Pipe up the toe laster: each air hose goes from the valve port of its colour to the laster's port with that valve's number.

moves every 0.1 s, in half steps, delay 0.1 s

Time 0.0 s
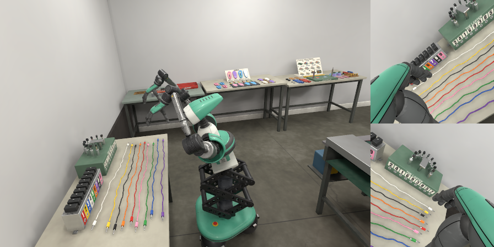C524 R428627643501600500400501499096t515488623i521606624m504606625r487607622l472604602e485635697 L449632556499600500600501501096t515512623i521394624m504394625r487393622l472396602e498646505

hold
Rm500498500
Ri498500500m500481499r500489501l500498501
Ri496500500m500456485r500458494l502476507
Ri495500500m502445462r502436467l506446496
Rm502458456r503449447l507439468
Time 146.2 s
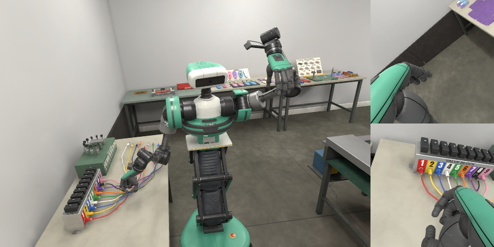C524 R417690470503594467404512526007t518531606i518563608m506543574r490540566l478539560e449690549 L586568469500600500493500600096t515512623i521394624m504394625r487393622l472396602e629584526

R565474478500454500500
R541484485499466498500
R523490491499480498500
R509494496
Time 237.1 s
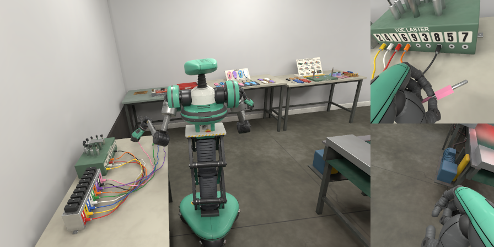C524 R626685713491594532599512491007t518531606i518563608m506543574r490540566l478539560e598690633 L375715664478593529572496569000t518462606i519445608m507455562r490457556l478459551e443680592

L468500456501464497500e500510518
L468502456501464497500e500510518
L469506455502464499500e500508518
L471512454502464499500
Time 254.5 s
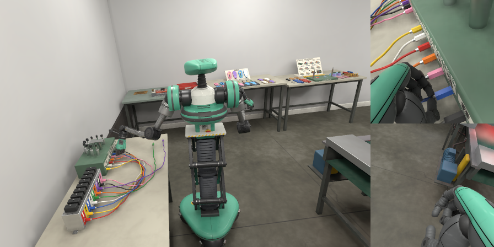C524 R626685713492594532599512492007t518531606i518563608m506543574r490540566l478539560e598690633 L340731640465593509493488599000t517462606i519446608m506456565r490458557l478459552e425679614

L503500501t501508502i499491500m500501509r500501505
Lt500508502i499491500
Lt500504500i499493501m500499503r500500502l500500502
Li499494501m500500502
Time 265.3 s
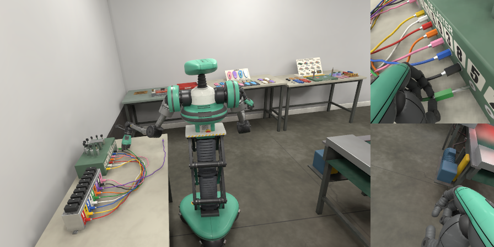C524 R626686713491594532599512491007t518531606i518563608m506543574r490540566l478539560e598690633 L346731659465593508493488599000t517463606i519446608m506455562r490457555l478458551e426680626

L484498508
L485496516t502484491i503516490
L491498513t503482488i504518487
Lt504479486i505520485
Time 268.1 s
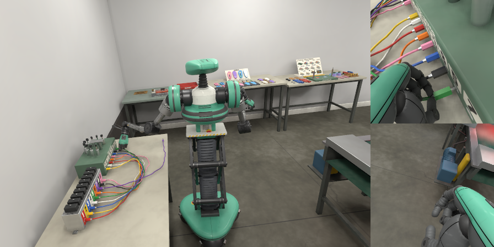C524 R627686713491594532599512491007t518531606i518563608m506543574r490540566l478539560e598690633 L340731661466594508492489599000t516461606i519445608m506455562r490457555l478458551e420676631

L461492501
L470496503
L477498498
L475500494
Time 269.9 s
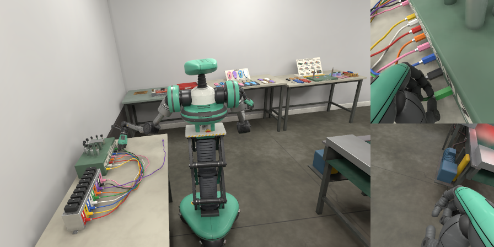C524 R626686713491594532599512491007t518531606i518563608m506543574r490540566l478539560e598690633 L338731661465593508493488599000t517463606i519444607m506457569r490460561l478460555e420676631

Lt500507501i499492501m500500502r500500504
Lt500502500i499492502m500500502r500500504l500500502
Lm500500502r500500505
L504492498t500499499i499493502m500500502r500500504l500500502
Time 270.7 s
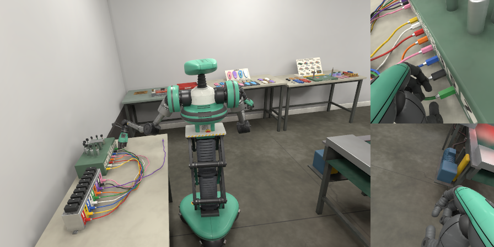C524 R625685713492594532599512492007t518531606i518563608m506543574r490540566l478539560e598690633 L342724664466593510498489599009t518469606i517432608m506457574r490460568l478460559e423678627

L573462541497550504500e526516439
L589474542497554504500r500500499e532514436
L603478544496556502500i500502500e533512440
L615486540496554502500e532508442
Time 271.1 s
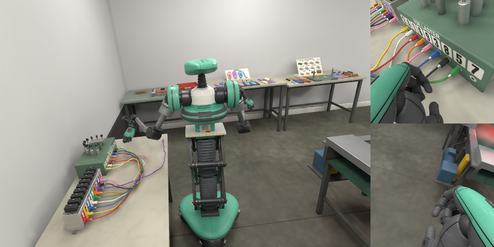C524 R626685713492594532599512491007t518531606i518563608m506543574r490540566l478539560e598690633 L359716673469593520535492593008t518469606i518436608m507457574r490460567l479461560e429681614

L622494537498552501500e530504446
L625500533498550501500e527500449
L627506530496548502500e523496456
L629512525496546502500e518492458
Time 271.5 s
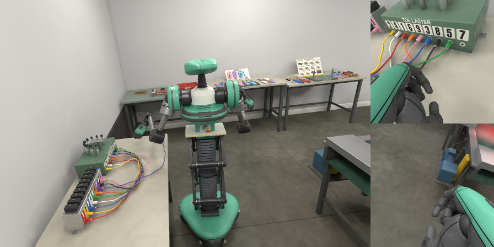C524 R626686713492594532599512491007t518531606i518563608m506543574r490540566l478539560e598690633 L386715681476593528568495574007t518469606i518437608m507457574r490460566l479461560e435682603

L628518521498546501500e513490463
L626526517498548501500e506490466
L624534514498552501500e500486471
L613542510498552501500e492484475
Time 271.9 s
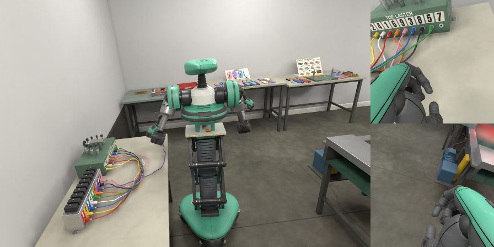C524 R626686713492594532599512491007t518531606i518563608m506543574r490540566l478539560e598690633 L414720686485593533589498546007t518469606i518437608m507457574r490460566l479461560e437679596

L594548506496552502500e484480481
L565552502498542501500e485484487
L534546501499522498500e496494495
L513532500499508498500e503500501
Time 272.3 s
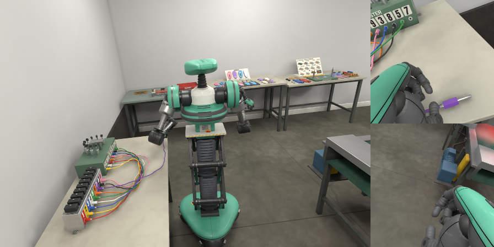C524 R626686713492594532599512491007t518531606i518563608m506543574r490540566l478539560e598690633 L432730687495594534599500514007t518469606i518437608m507457574r490460566l479461560e435677593

Le501500502
hold
L500500500
L500500500
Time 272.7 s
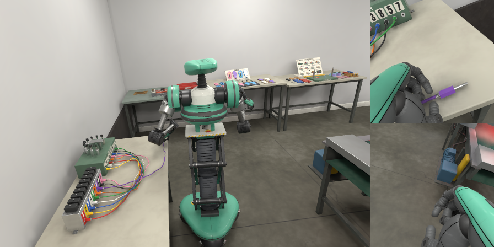C524 R626686713491594532599512491007t518531606i518563608m506543574r490540566l478539560e598690633 L433733687496594534599500513007t518469606i518437608m507457574r490460566l479461560e435677593

L495508503
L485524505500502500500
L483530506500504500500
L489528505
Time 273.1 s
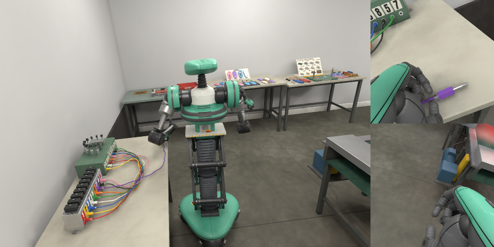C524 R626686713491594532599512491007t518531606i518563608m506543574r490540566l478539560e598690633 L431737688496594534599500511007t518469606i518437608m507457574r490460566l479461560e434677594

L496518502
hold
Lt500500501
hold
hold
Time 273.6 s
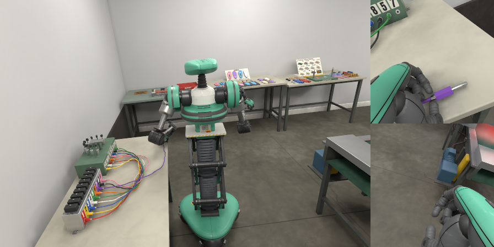C524 R626686713491594532599512491007t518531606i518563608m506543574r490540566l478539560e598690633 L430739688496594534599500511006t518468606i518438607m507457574r490460566l479461560e434677594

Lt499496501i500504501
hold
Li500504501
Lt500497500i501505500
hold
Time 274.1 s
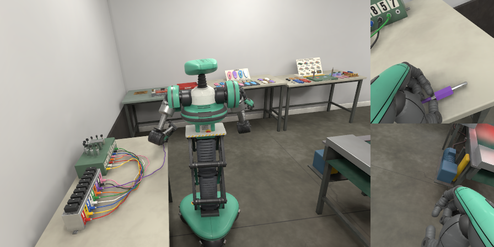C524 R626686713491594532599512491007t518531606i518563608m506543574r490540566l478539560e598690633 L430739688496594534599500511001t518465606i518441608m507457574r490460566l479461560e434677594

Li501505500
Lt500497498i501505498r500500499
L500506500t501485492i503515491m500500497r500500497l500500498
Lt503475483i505523482
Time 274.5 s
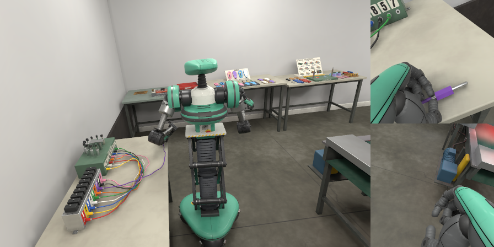C524 R626686713491594532599512491007t518531606i518563608m506543574r490540566l478539560e598690633 L430739688496594534599500511000t518464606i519445607m507457574r490460566l479461560e434677594

Lt504474481i506524480m500500497r500500497l501500497
L502500499m500500497r500500497l501499497
L502492499t504475481i506524481m500500497r500500497
L500476500m500500497r500500497l500500498
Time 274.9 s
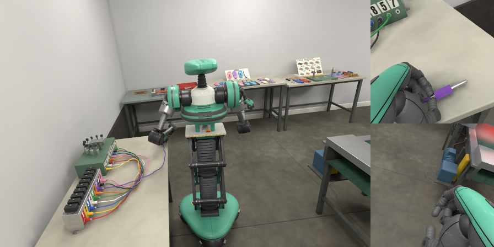C524 R626686713491594532599512491007t518531606i518563608m506543574r490540566l478539560e598690633 L430739688496594534599500511000t518462605i519445607m507456570r490460562l479460556e434677594

L500460500t503478485i505522484m500500497r500500497l500500498e488492499
L500454500t502481488i504520487m500500497l500500498
L500454500t502485491i504517490m500500497r500499497l500499498
L500466500t501487493i503514492m500500497l500499498
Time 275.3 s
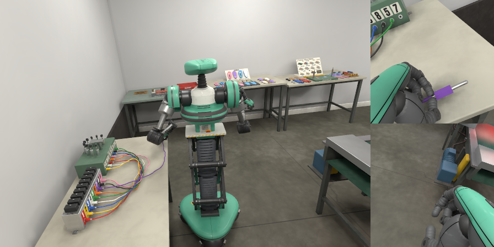C524 R626685713492594532599512491007t518531606i518563608m506543574r490540566l478539560e598690633 L430730688496594534599500511000t518462606i519445608m507456566r490460559l479460553e433675593

L498484501m500500497r500499498l500499498
hold
Lm500499499r500499499l500499499
hold
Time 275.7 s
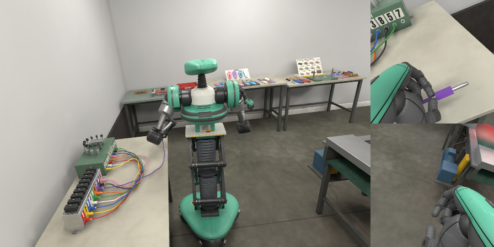C524 R626685713492594532599512491007t518531606i518563608m506543574r490540566l478539560e598690633 L430727688496594534599500511000t518463606i519446608m507456563r490459557l478459551e432675593

L488496499500494500500
L468490498502486499500m500499500r499498499
L447486496502478499500e501500502
L429482492502470499500e501504506
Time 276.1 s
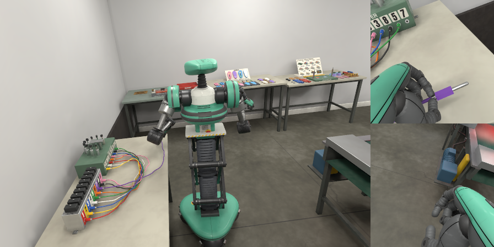C524 R626685713491594532599512491007t518531606i518563608m506543574r490540566l478539560e598690633 L424725688494594534598499520000t518463606i519446608m507455563r490457556l478458551e433675593

L420480490502464499500e504508509
L420482490501462497500e506512513
L421484489502464499500t502483490i504517489e506512517
L423488488502464499500e505514520
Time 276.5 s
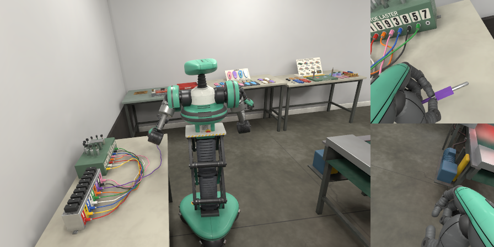C524 R626685713492594532599512491007t518531606i518563608m506543574r490540566l478539560e598690633 L406721685486593533589497546000t518462606i519446608m507455563r490457556l478458551e434677595

L427490486502464499500t501486492i503514491e503514525
L429490485502462499500t502484490i504515490e500512529
L430494484502462499500t501486491i503514491e497512530
L433496485502464499500
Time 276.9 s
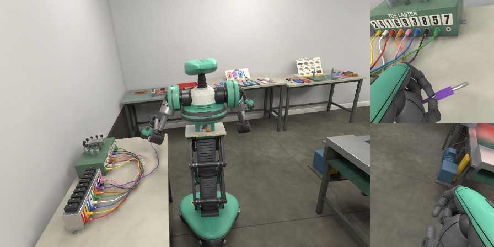C524 R626685713492594532599512491007t518531606i518563608m506543574r490540566l478539560e598690633 L390720682479593530573495569000t518463606i519446608m507455563r490457556l478458551e434680601

L436498486502464499500
L438500485502464499500
L439502485502464499500t502484491i503515490
L442504486502464499500e486502540
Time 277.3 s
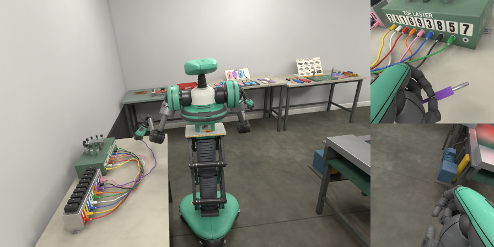C524 R626686713491594532599512492007t518531606i518563608m506543574r490540566l478539560e598690633 L376720678473593525551492586000t518463606i519446608m507455563r490457556l478458551e433683609

L445506487502464499500
L447506487502464499500t502486492i503514491
L452510488502464499500
L455512488502464499500t502483489i504517489
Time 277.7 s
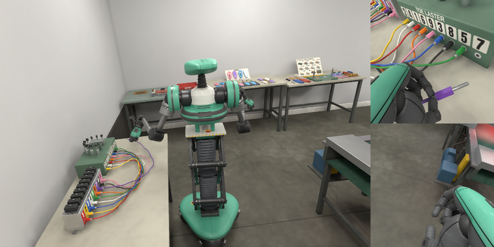C524 R626685713492594532599512491007t518531606i518563608m506543574r490540566l478539560e598690633 L364722675468593518526490596000t518463606i519446608m507455563r490457556l478458551e430683619

L456514488502464499500t502484490i504515490
L460516490502464499500t502481488i504518488
L460520490502468499500t503479486i505520485
L457526489502476499500t503476483i505522482
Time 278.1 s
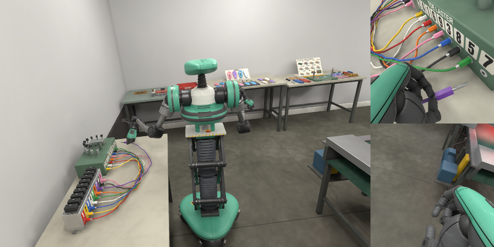C524 R626686713491594532599512491007t518531606i518563608m506543574r490540566l478539560e598690633 L354726672465593511500488599000t518463606i519446608m507455563r490457556l478458551e427681629

L462530489500486500500t503479486i505520485
L471526494500494500500t503477484i505522483
L483518497t504474481i506524480
L493508499t504472478i506526477
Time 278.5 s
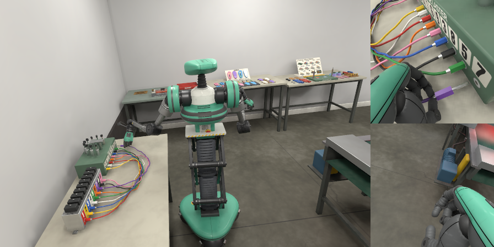C524 R626685713492594532599512491007t518531606i518563608m506543574r490540566l478539560e598690633 L347731671465593509493488599000t518462606i519446608m507455563r490457556l478458551e424679634

Lt504475482i506523481
Lt503479486i505521485m500499498r500499498l500499499
Lt502483489i504517488l500499498
L496500502t501486492i503514491r500499499l500500499
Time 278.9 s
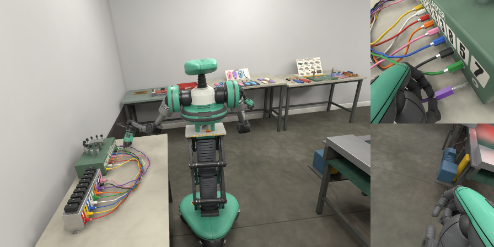C524 R626686713491594532599512491007t518531606i518563608m506543574r490540566l478539560e598690633 L347732671465593509493488599000t518462606i519446608m507454561r490456554l478457550e424679634

L491502504m500501500
L487502504
L486502502
L486498502m500500501r500500501l501500501
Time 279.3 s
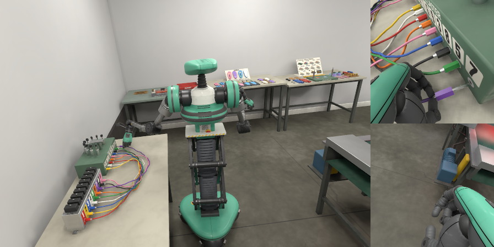C524 R626686713492594532599512491007t518531606i518563608m506543574r490540566l478539560e598690633 L345732671465593509493488599000t518462607i519446608m507455561r490456554l477458550e423678636

L487492504
L488490503
hold
L498498501
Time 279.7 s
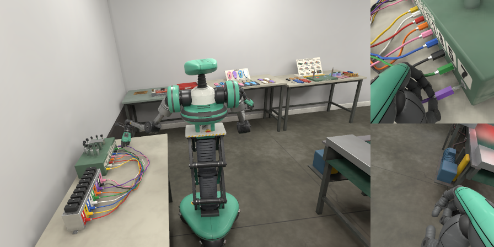C524 R626685713492594532599512491007t518531606i518563608m506543574r490540566l478539560e598690633 L343731672465593509493488599000t518462607i519446608m507455562r490456555l478458550e421676638

hold
hold
L487500500
L475500499
L469496499t502484490i503516489m500500501
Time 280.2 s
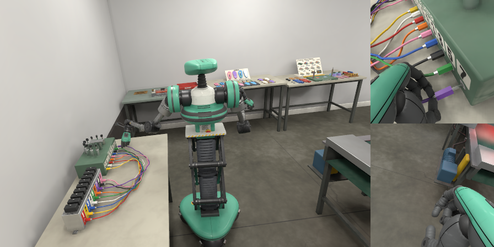C524 R626686713491594532599512491007t518531606i518563608m506543574r490540566l478539560e598690633 L341731672465593509493488599000t518462607i519446608m507455562r490456555l478458550e420675639

L468496498t503481488i504518487
L468494498t504479486i505521485
L469496499t504477483i505523482
L473496500t505474481i506525480
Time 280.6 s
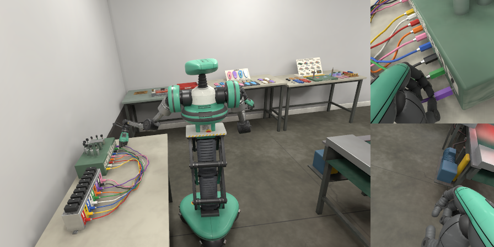C524 R626686713491594532599512491007t518531606i518563608m506543574r490540566l478539560e598690633 L337731671466593509492488599000t517462606i519446608m507455563r490456555l478458550e418672642

Lt506472478i507527477
L485498501
L492500502
L498502501e499502489
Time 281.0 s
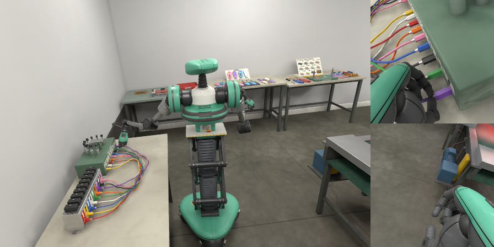C524 R626686713491594532599512491007t518531606i518563608m506543574r490540566l478539560e598690633 L337731672465593508492488599000t516461606i519445608m507455563r490456555l478458550e418672641

L504502500
hold
hold
Lt505475481i506525480
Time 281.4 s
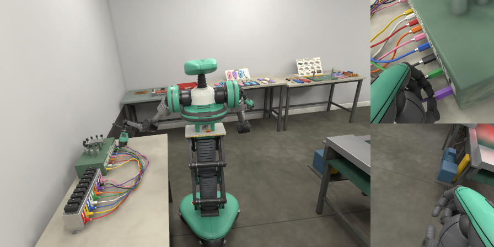C524 R625685713492594532599512492007t518531606i518563608m506543574r490540566l478539560e598690633 L337731672465593509493488599000t517461606i519445608m507455563r490456555l478458550e418673640

Lt506473478i507527477
Lr500501500
Lt504480485i505520484m500501502r500502502l501501502
Lt502494495i502505495m500502507r500501504l502503504
Lt501506500i499493499m499500507r500502508l501502505
